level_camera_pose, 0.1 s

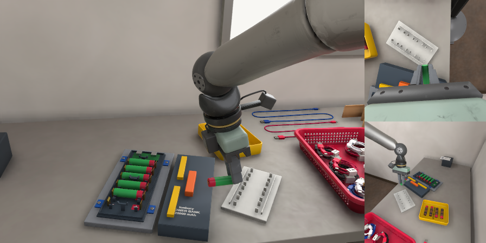R 117 385 557, 25 97 6, 23 0 -97, 16. Camera 1301, 1 43 90, 100 -3 0
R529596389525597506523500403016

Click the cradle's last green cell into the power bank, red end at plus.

R526596389524597510538500408000
